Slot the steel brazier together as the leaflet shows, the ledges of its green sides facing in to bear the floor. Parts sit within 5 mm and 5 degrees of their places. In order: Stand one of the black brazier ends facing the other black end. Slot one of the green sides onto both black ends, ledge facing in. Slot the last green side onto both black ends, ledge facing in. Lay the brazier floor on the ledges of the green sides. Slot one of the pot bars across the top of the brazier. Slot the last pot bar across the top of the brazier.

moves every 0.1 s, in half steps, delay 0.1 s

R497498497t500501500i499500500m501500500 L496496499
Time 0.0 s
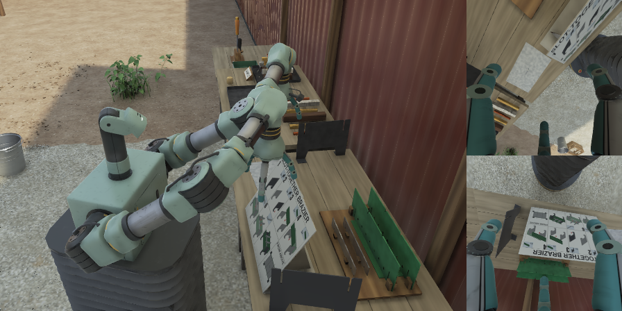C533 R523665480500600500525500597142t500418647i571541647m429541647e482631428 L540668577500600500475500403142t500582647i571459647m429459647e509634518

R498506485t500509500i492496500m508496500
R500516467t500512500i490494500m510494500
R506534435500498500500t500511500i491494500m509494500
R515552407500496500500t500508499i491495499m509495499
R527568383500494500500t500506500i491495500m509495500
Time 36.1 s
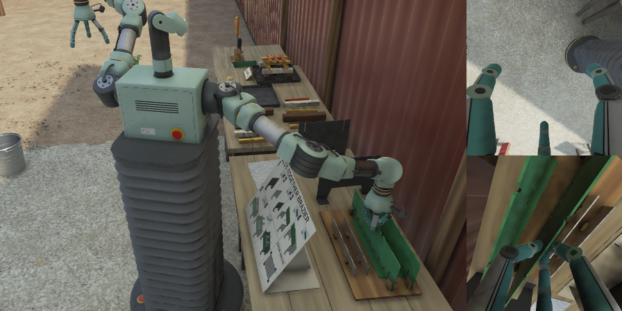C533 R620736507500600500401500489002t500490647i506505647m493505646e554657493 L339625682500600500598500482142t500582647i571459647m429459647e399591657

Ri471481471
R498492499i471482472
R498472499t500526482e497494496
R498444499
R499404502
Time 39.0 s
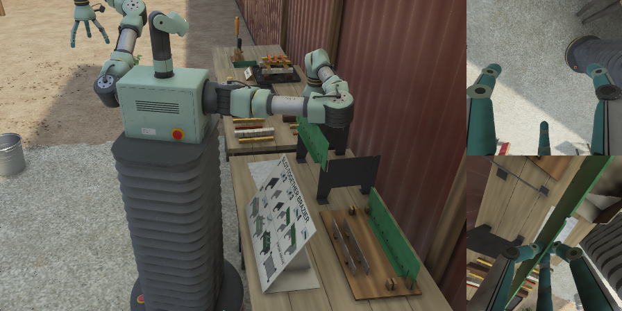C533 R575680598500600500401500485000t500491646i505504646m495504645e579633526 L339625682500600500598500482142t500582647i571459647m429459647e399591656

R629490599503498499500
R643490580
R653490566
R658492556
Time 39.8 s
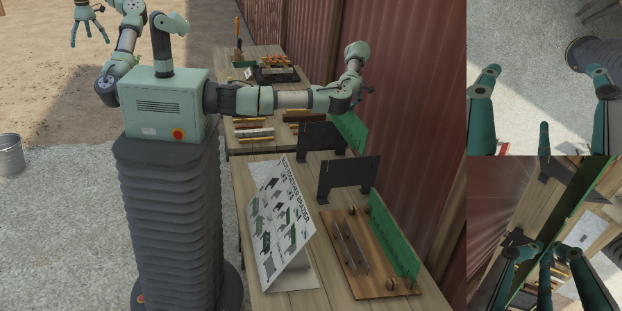C533 R618681622499600500401499484000t500491646i505504646m495504645e585640559 L340625682500600500598500482142t500582647i571459647m429459647e398591656

R582530511
R546528504
hold
hold
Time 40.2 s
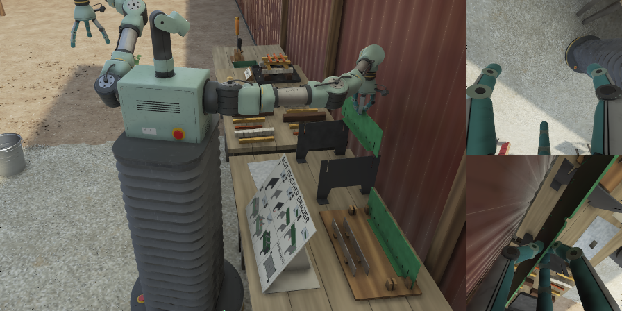C533 R631686625499600500401499484000t500491646i505504646m495504645e585640573 L340625682500600500598500482142t500582647i571459647m429459647e398591656

hold
hold
hold
hold
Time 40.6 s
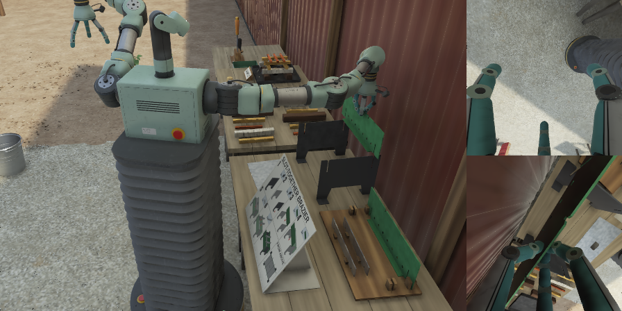C533 R632687625500600500401500484000t500491646i505504646m495504645e584641573 L339625682500600500598500482142t500582647i571459647m429459647e398591656

R496490495
hold
hold
hold
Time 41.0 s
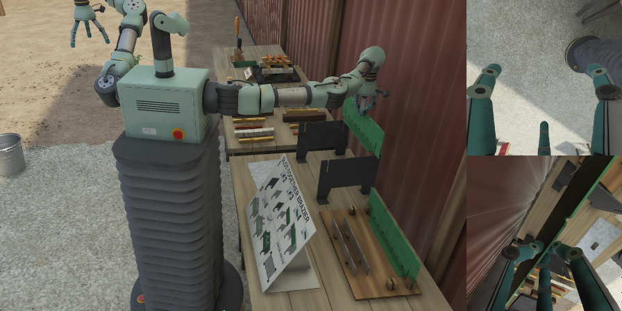C533 R632687625500600500401500484000t500491646i505504646m495504645e584641573 L340625682500600500598500482142t500582647i571459647m429459647e398591656

R493492496500498500500
R493494496
R494496495e500496504
R494498495e496498503
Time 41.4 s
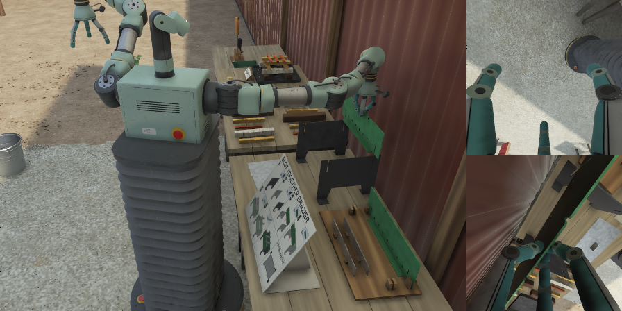C533 R632688625500600500401500483000t500491646i505504646m495504645e584641573 L340625682500600500598500482142t500582647i571459647m429459647e398591656

R494500495e498500504
R494506495e498504504
R493512496e499506506
R495518497
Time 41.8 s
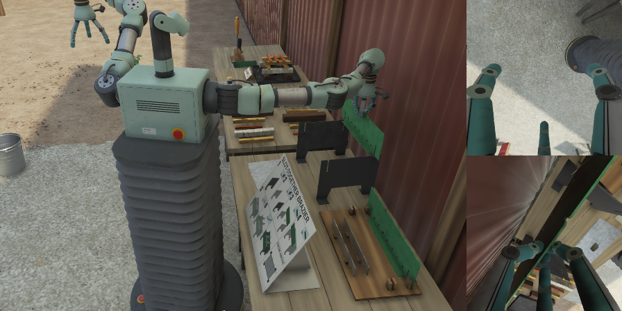C533 R632689625500600500401500483000t500491646i505504646m495504645e585641572 L340625682500600500598500482142t500582647i571459647m429459647e398591656

R495526497
R496532495
R495536497
R496536495
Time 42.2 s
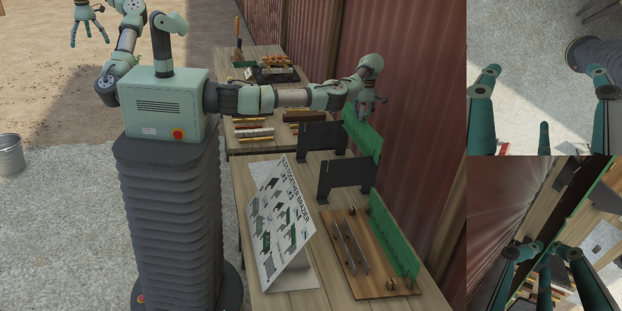C533 R632695625500600500401500483000t500491646i505504646m495504645e585643572 L340625682500600500598500482142t500582647i571459647m429459647e398591656

R495532497
R495528497
R495524497
R495520497
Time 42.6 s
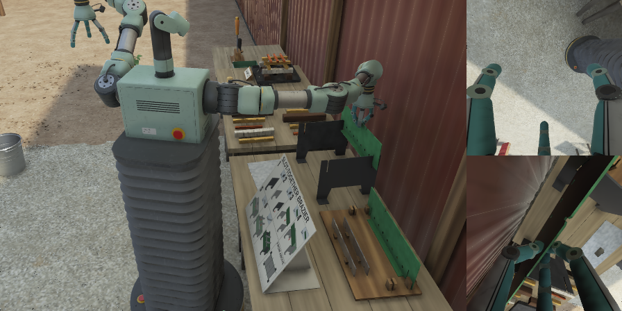C533 R632701625500600500401500483000t500491646i505504646m495504645e585645571 L340625682500600500598500482142t500582647i571459647m429459647e398591656

R495518497
R495512497
R496510495
hold
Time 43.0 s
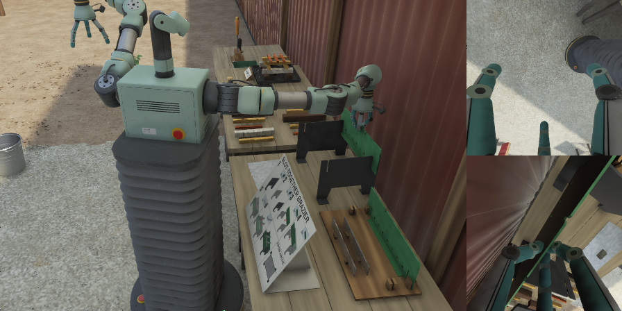C533 R632706625500600500401500483000t500491646i505504646m495504645e585647571 L340625682500600500598500482142t500582647i571459647m429459647e398591656

R495498497
hold
hold
hold
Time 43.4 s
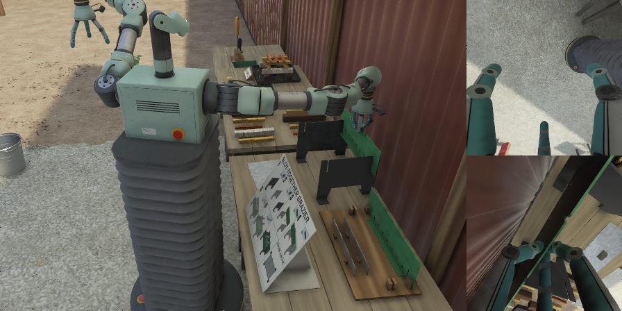C533 R632707624500600500401500483000t500491646i505504646m495504645e584647571 L340625682500600500598500482142t500582647i571459647m429459647e398591656

R495490497
R496490495
hold
R497490494
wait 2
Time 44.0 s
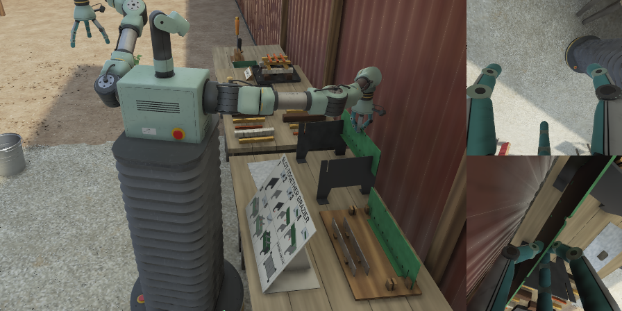C533 R632707624500600500401500483000t500491646i505504646m495504645e584648571 L340625682500600500598500482142t500582647i571459647m429459647e398591656

hold
hold
hold
hold
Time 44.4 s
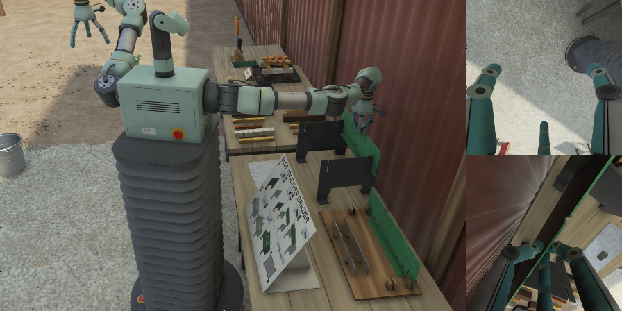C533 R632707624500600500401500483000t500491646i505504646m495504645e585647570 L339625682500600500598500482142t500582647i571459647m429459647e398591656

hold
hold
R493488496
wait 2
R494488495
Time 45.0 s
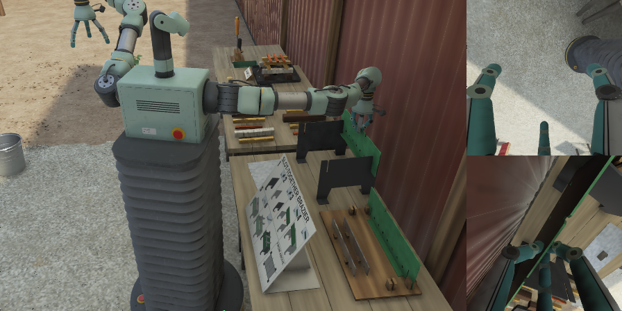C533 R632707624500600500401500483000t500491646i505504646m495504645e585647570 L340625682500600500598500482142t500582647i571459647m429459647e398591656

hold
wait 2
R495496497
R495502497
R495512497
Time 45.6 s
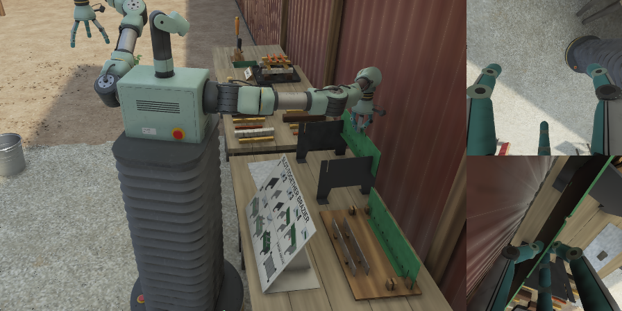C533 R632707624500600500401500483000t500491646i505504646m495504645e585647570 L340625682500600500598500482142t500582647i571459647m429459647e398591656

R495518497
R496522495
R496522498
R496518498
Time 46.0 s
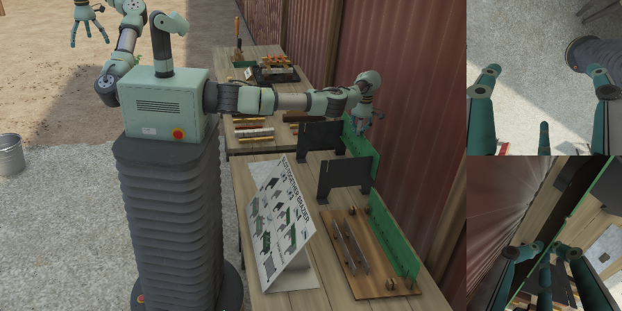C533 R632711624500600500401500483000t500491646i505504646m495504645e584649570 L340625682500600500598500482142t500582647i571459647m429459647e398591656

R496516498
R496512500
R493508501
R495504502
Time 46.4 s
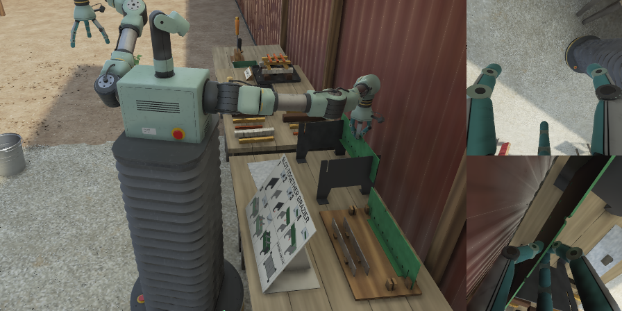C533 R632715624500600500401500483000t500491646i505504646m495504645e584650571 L340625682500600500598500482142t500582647i571459647m429459647e398591656

R493502501
hold
hold
hold
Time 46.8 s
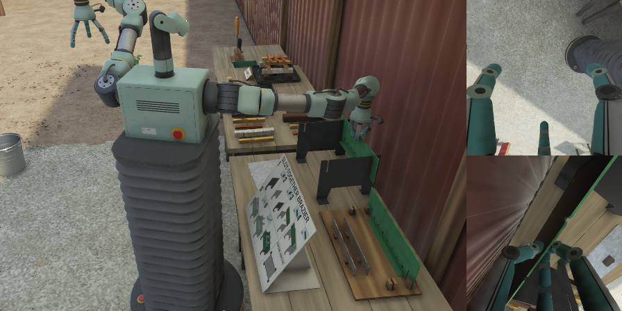C533 R632717624500600500401500483000t500491646i505504646m495504645e584651572 L339625682500600500598500482142t500582647i571459647m429459647e398591656

hold
R495502497t500521487i477486481m523486481
R492502498t500507497i491495495m509495495
Rt500499500i501500500m499500500
Rt500498500i502501500m498501500
Rt500498499i502502499m497502499
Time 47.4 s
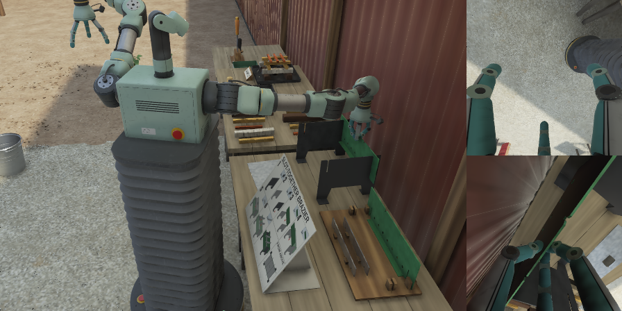C533 R632717624500600500401500483001t500489647i506504646m494504646e584651572 L339625682500600500598500482142t500582647i571459647m429459647e399591656

R495498497t500497499i503502500m497502500
R496474495t500490499i510506500m491505500
R497446489t500489499m491505501
R500424462t500494500i508504500m492504501
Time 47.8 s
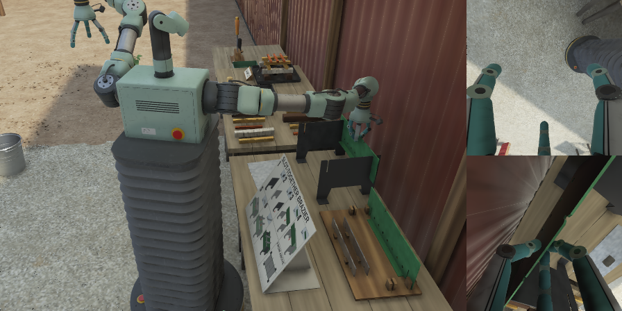C533 R631717625500600500401500483011t500484646i510507646m490507646e584652572 L339625682500600500598500482142t500582647i571459647m429459647e399591656

R500418428i504501501
R502436384t500501501
R503460352500502500500
R505480331t500501500
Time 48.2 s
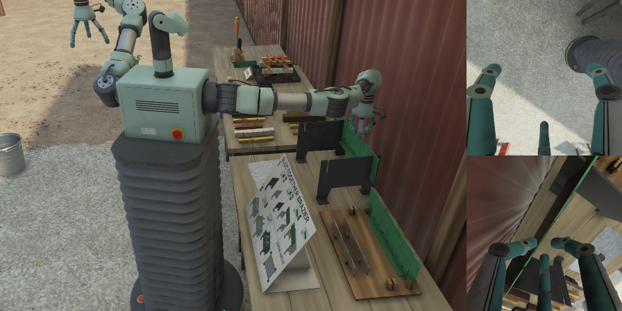C533 R632707617500600500401500483027t500478646i518511647m482511646e585646563 L339625682500600500598500482142t500582647i571459647m429459647e399591656

R504490324
R503494321500504500500e475424376
R501496322e468434384
R501504322500504500500e465450394
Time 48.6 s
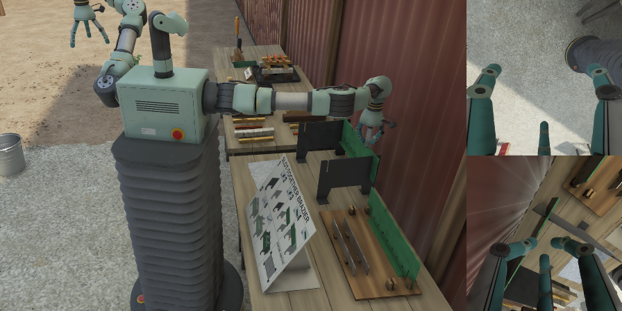C533 R633705592500600500401500484026t500479646i518511647m482511646e584635542 L339625682500600500598500482142t500582647i571459647m429459647e399591656

R501512322500504500500
R502524320
R503532323500504500500
R503538323500504500500
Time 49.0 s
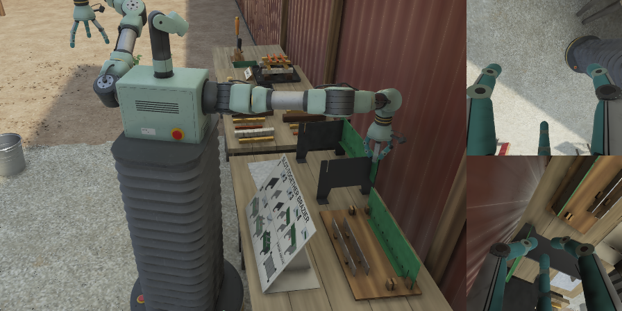C533 R633707566501600500401501486026t500479646i518510647m482511646e578627526 L339625682500600500598500482142t500582647i571459647m429459647e399591656

R502540325e470508437
R502542325500504500500
R502542327
R502544332
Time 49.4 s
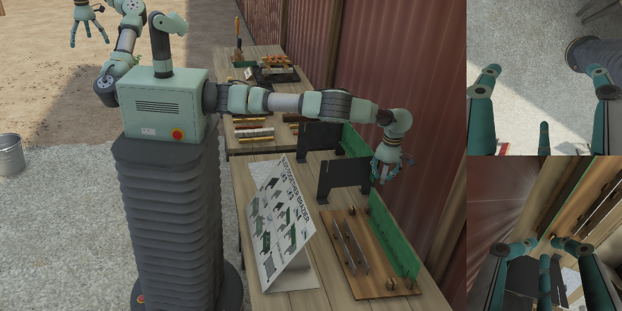C533 R634713540500600500401500488026t500479646i518510647m482511646e573627516 L339625682500600500598500482142t500582647i571459647m429459647e399591656

R502546341500502500500
R502548368
R501548399
R500536439498500499500
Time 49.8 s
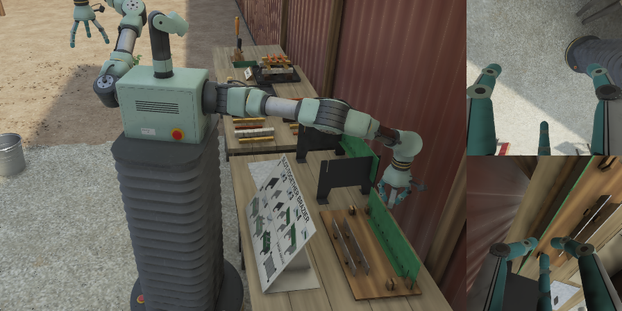C533 R635720516500600501401500489026t500479646i518510647m482511646e571632511 L339625682500600500598500482142t500582647i571459647m429459647e399591657

hold
hold
hold
hold
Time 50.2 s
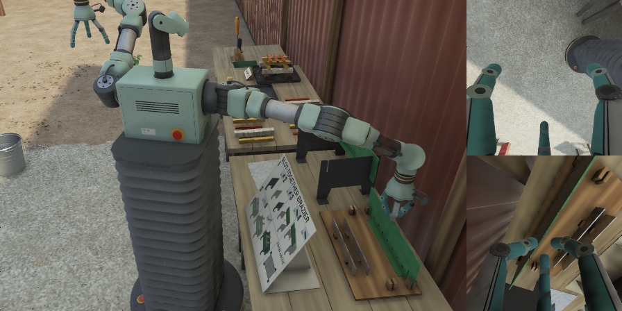C533 R635725509500600500401500489026t500479646i518510647m482511646e571637510 L339625682500600500598500482142t500582647i571459647m429459647e399591657

hold
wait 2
R498498499
R500500500
hold
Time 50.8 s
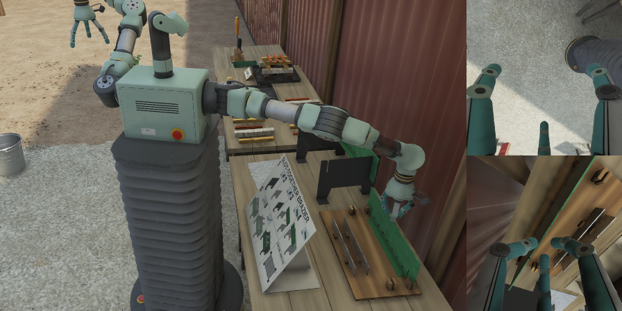C533 R635725509500600500401500489026t500479646i518510647m482511646e571637510 L339625682500600500598500482142t500582647i571459647m429459647e399591657

hold
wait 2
R496506498
R496518498i499499499m500499500
R498534499t500504499i494497498m505497498
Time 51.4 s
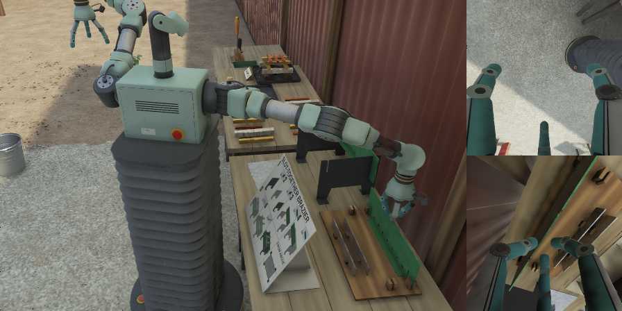C533 R636725509500600500401500489026t500479646i518510647m482511646e571638511 L339625682500600500598500482142t500582647i571459647m429459647e399591657

R498542499t500503500i497498500m502498500e504540509
R500546500t500504500i497498500m503498500
R500542500t500504501i497498501m502499501
R502534501t500504500i496498500m503498500
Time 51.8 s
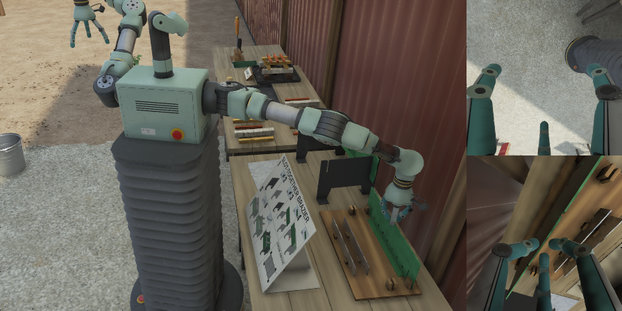C533 R636731509500600500401500489019t500482646i515508646m485509646e572642512 L339625682500600500598500482142t500582647i571459647m429459647e399591657

R501522498t500505500i496498500m504498500
R501512498t500505500i496497500m504498500
Rt500505500i496497500m504498500
Rt500505500i496497500m504498500
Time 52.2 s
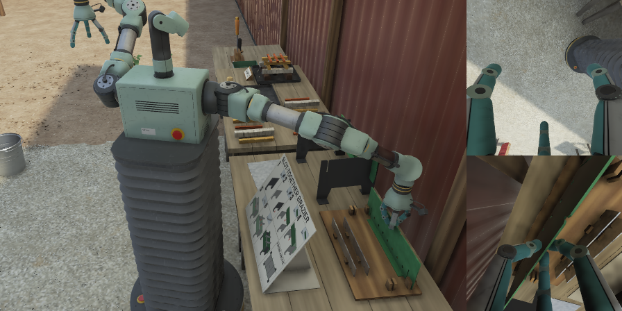C533 R636736509500600500401500489009t500488647i510506647m488507646e572647513 L339625682500600500598500482142t500582647i571459647m429459647e399591657

Rt500499500i495497500m504498500
Rt500499499i495496499m499500500
Rt500512494i487491491m512492492
Rt500522488i477486480m523486482
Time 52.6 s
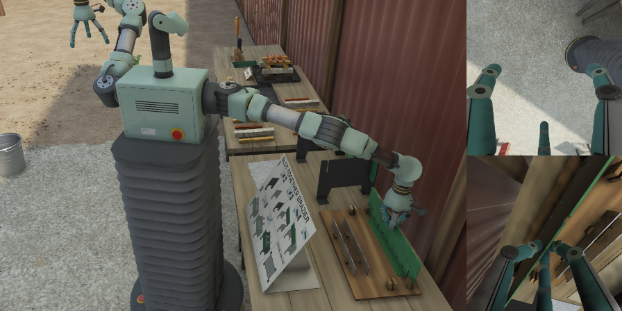C533 R636736509500600500401500489005t500488647i507505648m491506647e573647514 L339625682500600500598500482142t500582647i571459647m429459647e399591657

Rt500528482i470482471m530482473
Ri471482472m529483474
hold
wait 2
R496494500
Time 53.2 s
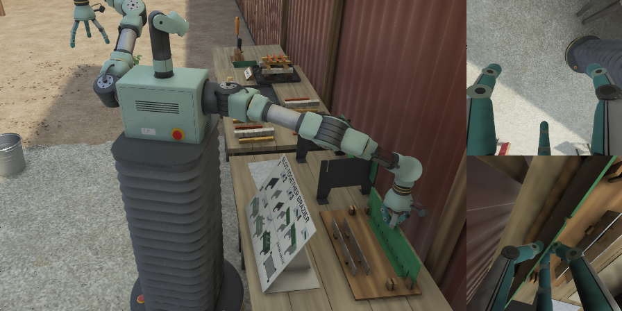C533 R636737509500600500401500489000t500492646i504504646m494505645e573647514 L339625682500600500598500482142t500582647i571459647m429459647e399591657

hold
hold
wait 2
R496470500
R496442500
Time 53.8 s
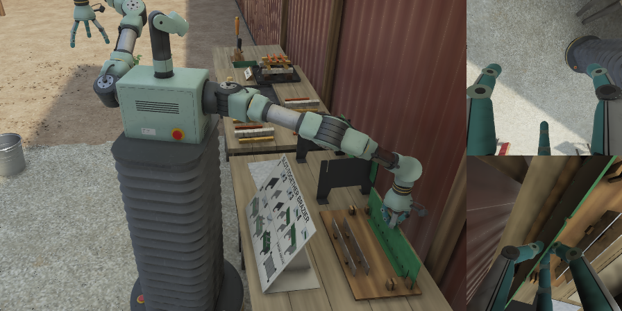C533 R636737509500600500401500489000t500492646i504504646m494505645e572647514 L339625682500600500598500482142t500582647i571459647m429459647e398591657

R495400502
R488364505
R474334520e471378465
R460324538e460368465
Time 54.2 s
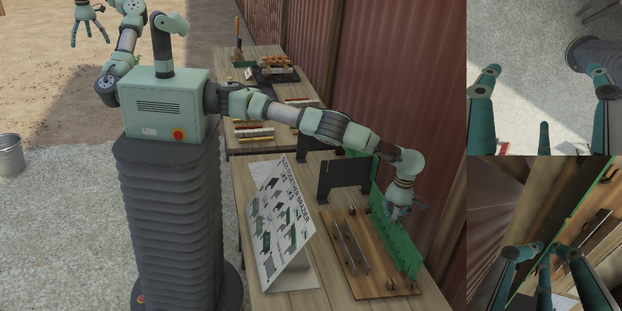C533 R636728509500600500401500489000t500491646i504504646m494504645e571639511 L340625682500600500598500482142t500582647i571459647m429459647e398591657

R448322552e455376465
R443328561e454380476
R442332567e453384487
R440338572e454388496
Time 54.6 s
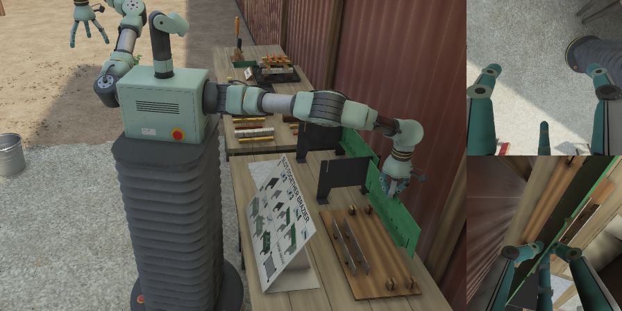C533 R630704515500600500401500489000t500491646i504504646m494504645e564620505 L339625682500600500598500482142t500582647i571459647m429459647e398592657

R433354585502494501500e456400502
R424372598502486501500e458410507
R415394614502474501500e465424511
R411414623500460500500e474436516
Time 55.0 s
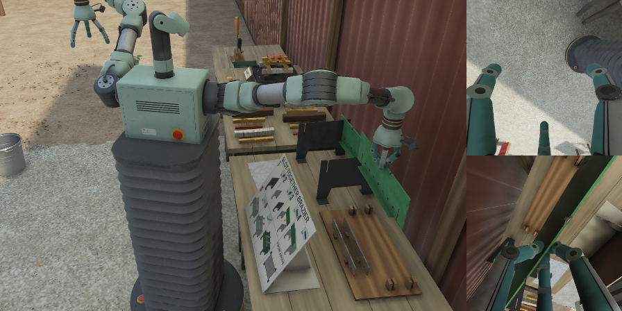C533 R621683527500600500401500487000t500491646i504504646m494504645e557604504 L340625682500600500598500482142t500582647i571459647m429459647e398591657

R417432624501442498500e484450518
R425444617501426498500e494462524
R436452604502412501500e500472525
R444456595502402501500e507478529
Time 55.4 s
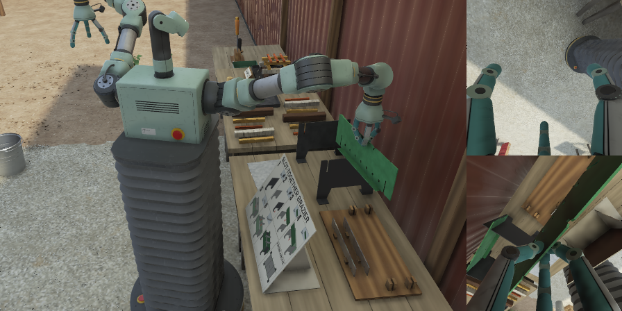C533 R609672545501600499407500464000t500492646i504505646m494504645e553595506 L339625682500600500598500482142t500582647i571459647m429459647e398591657

R450458587502396501500e512482529
R455460582502392501500e514486530
R459462578500392500500e517488532
R461464574500392500500e518490534
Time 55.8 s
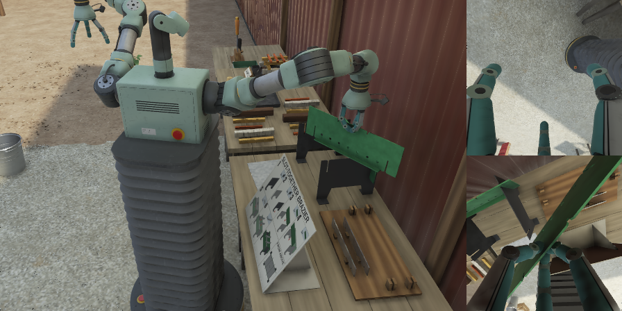C533 R602668559500600500437500423000t500491646i504505646m494504645e554592510 L340625682500600500598500482142t500582647i571459647m429459647e399591657

R464468574500392500500e522492536
R466472573502392501500e523494537
R468478574502390501500e527498539
R471484573502390501500e530502543
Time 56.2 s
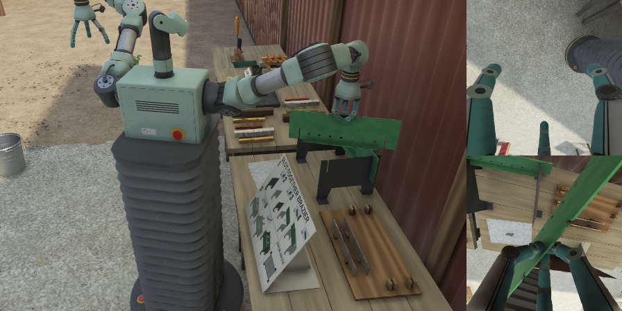C533 R597664571500600499487499401000t500491646i504505646m494504645e557591514 L339625682500600500598500482142t500582647i571459647m429459647e399591657

R471488573502390501500e532504546
R473492574500392500500e533506549
R472500575501392498500e537512554
R473508578501392498500e540518557
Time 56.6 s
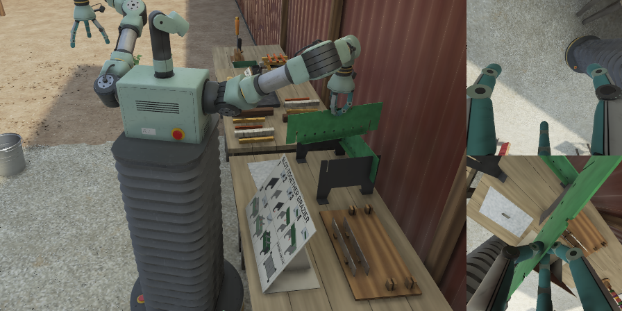C533 R593663582500600500542500409000t500491646i504505646m494504645e561592520 L340625682500600500598500482142t500582647i571459647m429459647e399591656

R472522583502392501500e546526563
R475532586502392501500e550532569
R476542593502394501500e553538580
R476548598502396501500e555544590
